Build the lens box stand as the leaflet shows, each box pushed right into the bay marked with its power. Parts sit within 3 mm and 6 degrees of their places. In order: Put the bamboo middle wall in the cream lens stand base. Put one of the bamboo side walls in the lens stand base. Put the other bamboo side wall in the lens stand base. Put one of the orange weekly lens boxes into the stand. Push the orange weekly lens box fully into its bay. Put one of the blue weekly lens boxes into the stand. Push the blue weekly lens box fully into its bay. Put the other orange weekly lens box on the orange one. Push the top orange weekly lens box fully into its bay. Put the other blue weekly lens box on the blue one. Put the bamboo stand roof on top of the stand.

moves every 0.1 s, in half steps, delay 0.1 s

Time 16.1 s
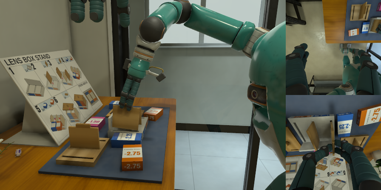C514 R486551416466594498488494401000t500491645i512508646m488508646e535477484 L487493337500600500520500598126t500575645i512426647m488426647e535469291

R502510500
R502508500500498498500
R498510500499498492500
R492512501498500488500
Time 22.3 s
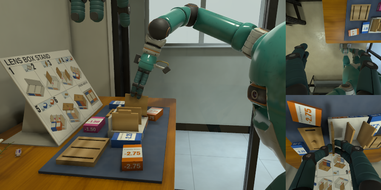C514 R493550446467594499488494401000t500491645i512508646m488508646e550479509 L487493337500600500520500598126t500575645i512426647m488426647e535469291

hold
hold
R488502502500498500500
R480504501
R484506500500498500500
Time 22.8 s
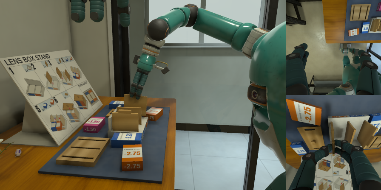C514 R491551446467594499489494401000t500491645i512508646m488508646e549480509 L487493337500600500520500598126t500575645i512426647m488426647e535469291

R496506501e497498494
R500508500
R502508500
R502510500
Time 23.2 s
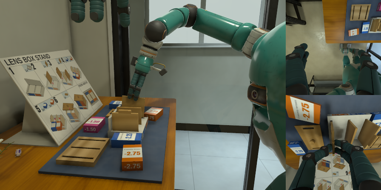C514 R490552446467594498489494401000t500491645i512508646m488508646e549480509 L487493337500600500520500598126t500575645i512426647m488426647e535469291

R500510500500500498500
R496510501499500492500
R492512501498500488500
R492516501498500488500
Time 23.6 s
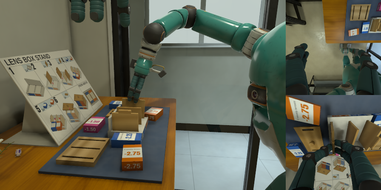C514 R490555446471596498489494401000t500491645i512508646m488508646e547481508 L487493337500600500520500598126t500575645i512426647m488426647e535469291

R494516501499500492500t500528483i500477487
R496510501
hold
hold
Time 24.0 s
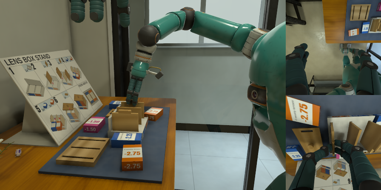C514 R489557446474597497489494401000t500491645i512508646m488507646e546483507 L487493337500600500520500598126t500575645i512426647m488426647e535469291

R500500500t500515493i500488495m500487495
Rt500501500i500499500m500499500
R500498500t500499500i500501500m500501500
R500494500t500497500i500503500m500502500
R500478500t500497499i500503499m500503499
R498464500t500492499i500508499m500509499
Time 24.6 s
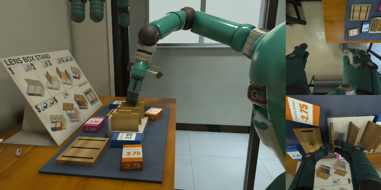C514 R489556446475597497488494401005t500488645i512510647m488510647e546482507 L487493337500600500520500598126t500575645i512426647m488426647e535469291

R498460500t500491500i500509500m500510500
R500466500t500494500m500508500
R500480500t500497501e506484497
hold
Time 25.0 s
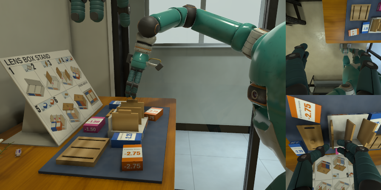C514 R489548446474597497489494401021t500480645i512519646m488519647e548479507 L487493337500600500520500598126t500575645i512426647m488426647e535469291

hold
hold
hold
hold
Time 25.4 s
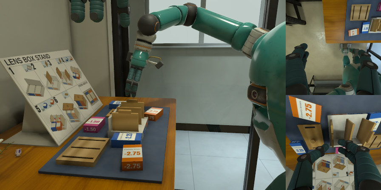C514 R489548446474597497488494401023t500479646i512519646m488520646e548479507 L487493337500600500520500598126t500575645i512426647m488426647e535469291

R516496514501506494500t500496500i500504500m500504500
R535492529502514486500t500487500i500513500m500512500
R556490546501524478500t500479500i500520500m500520500
R570496558500530474500t500474500i500526500m500526500
